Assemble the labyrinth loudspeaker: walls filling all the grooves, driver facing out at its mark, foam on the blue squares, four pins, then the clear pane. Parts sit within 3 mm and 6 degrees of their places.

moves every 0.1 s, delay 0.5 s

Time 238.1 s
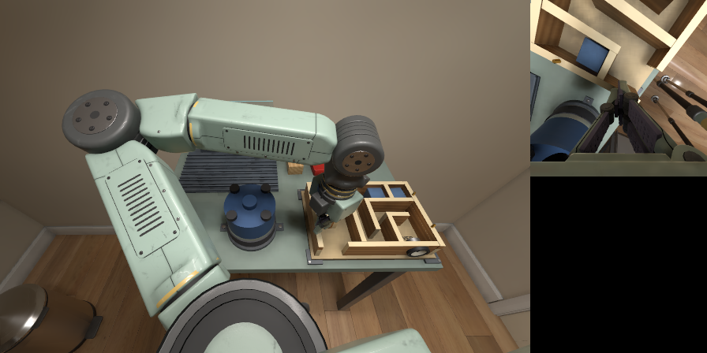C548 R535611312500600501552501414000e444548315 E486549

R465470536500469500500
R463475537500469500500
R461478540500469500500
R462481540500469501500
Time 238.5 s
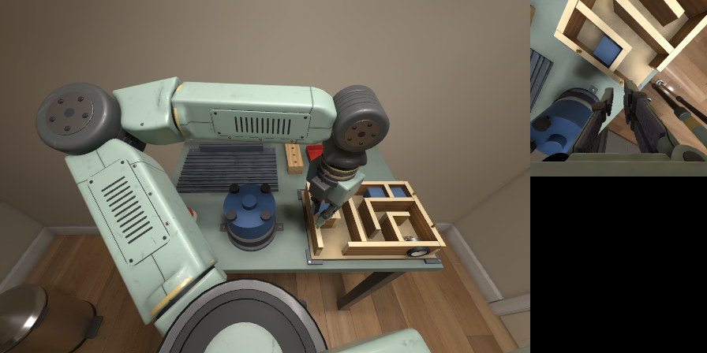C548 R530598316500600500570500429022e440543309 E486549

R462482539500469501500e493493485
R462482539500469501500e494503494
R460482540501469501500e496505498
R461483540500469501500
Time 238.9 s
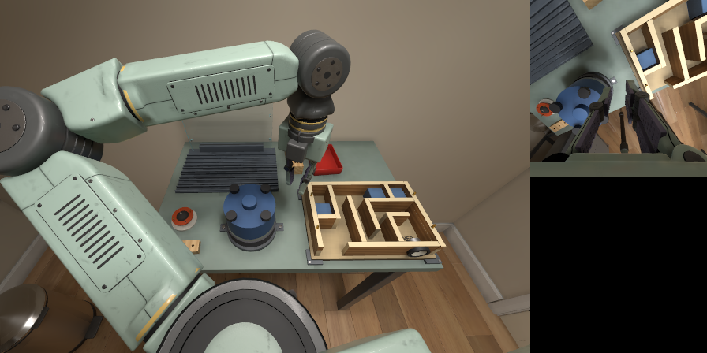C548 R515587331501600500594499466022e432539296 E486549

R461483540501469501500
R462482540501469501500
R462483540501470501500
R462484540500470500500
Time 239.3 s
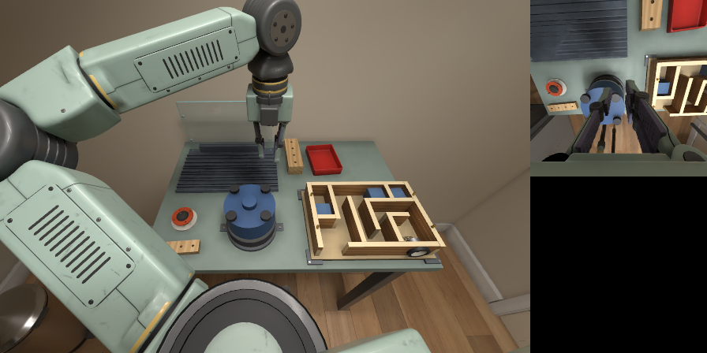C548 R499579347501600500600499508022e429538293 E486549

R461485540501470500500
R461486541501469501500
R461488541501469501500
R461492542500469501500
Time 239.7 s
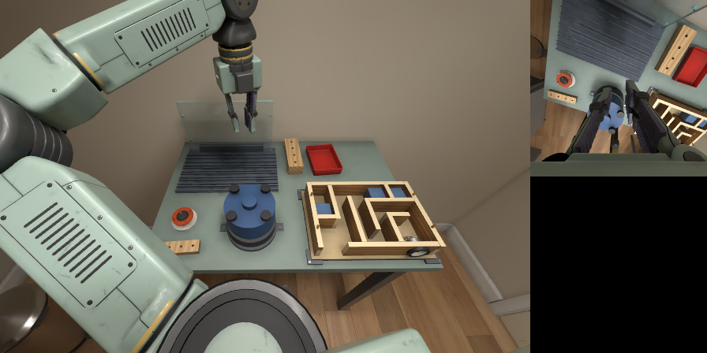C548 R483572363500600500587500550022e432534292 E486549

R461497543500469501500
R463505542501470501500
R466511538501472501500
R471518532501475502500
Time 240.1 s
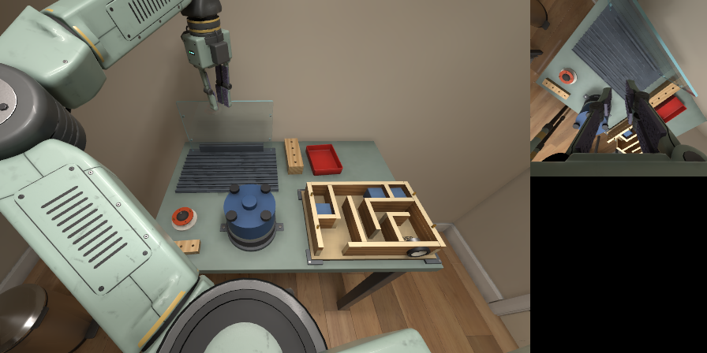C548 R464565381501600500553500585022e437531297 E486549

R480521523501481502500
R490519513501487501500
R496513506501493501500
R500507502
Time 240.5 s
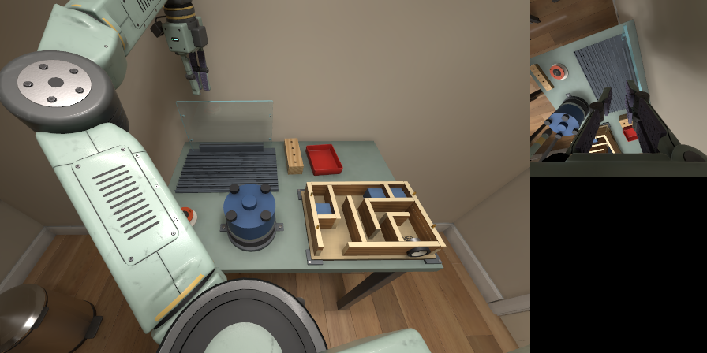C548 R450567395501600499518500598022e447535310 E486549

hold
R501501501500500500500
hold
hold
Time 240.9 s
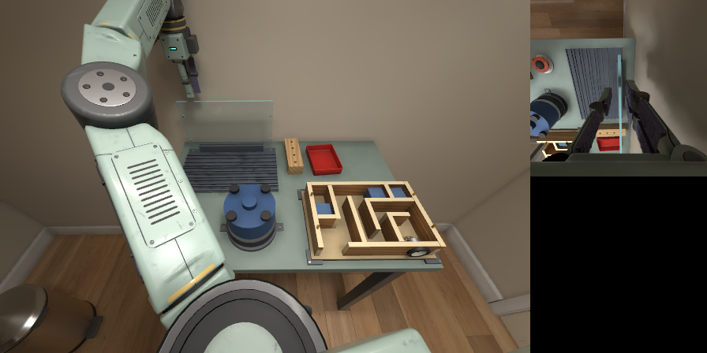C548 R445574401500600500497500600022e450539314 E486549

R500500500
hold
hold
R500504500
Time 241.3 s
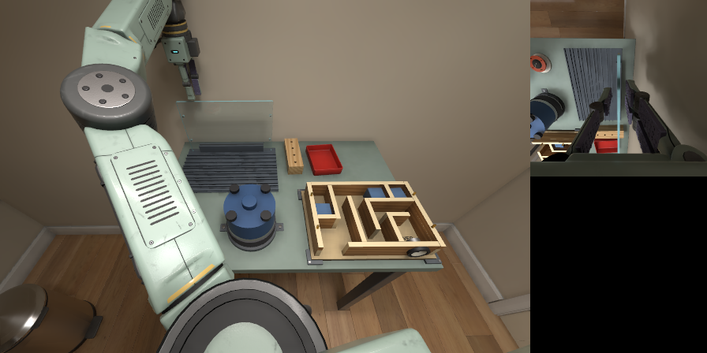C548 R445575401500600500497500600022e450540315 E486549

R500509500
R500518500
R500524500
R499525500
R500521500
R500515500
R500509500
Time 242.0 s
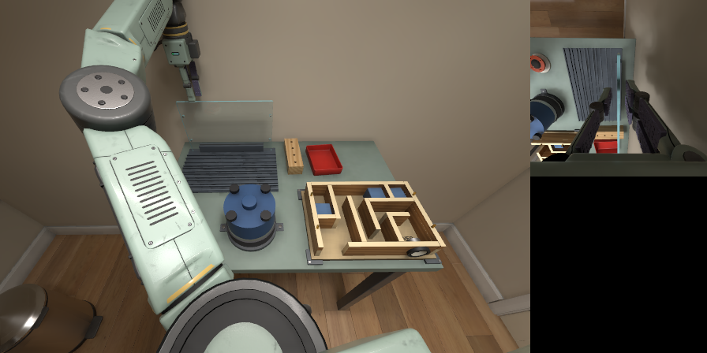C548 R445577401500600500497500600022e448541314 E486549

R500504500
hold
hold
R500500500500500500478
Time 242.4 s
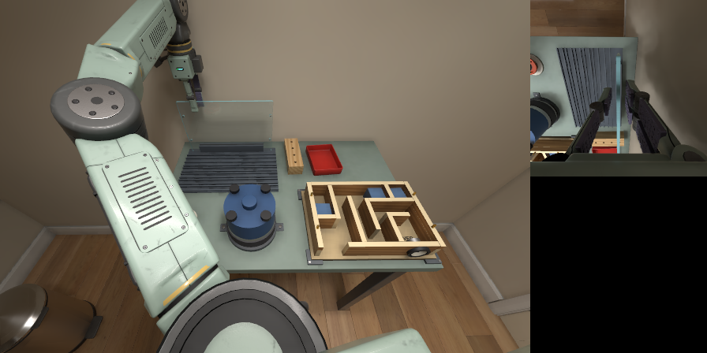C548 R445587401500600500497500600022e444544312 E486549

hold
hold
hold
hold
hold
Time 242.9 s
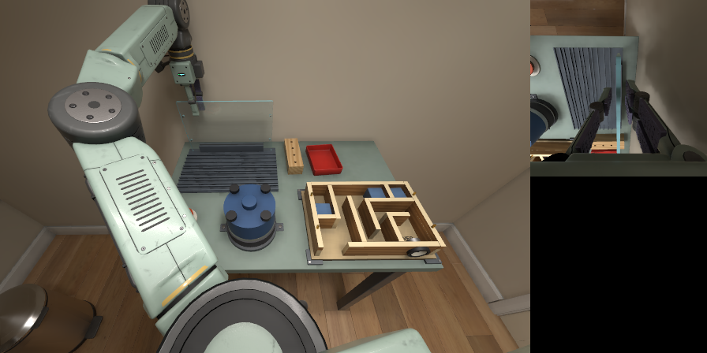C548 R445588401500600500497500600022e443544312 E486549

hold
hold
hold
hold
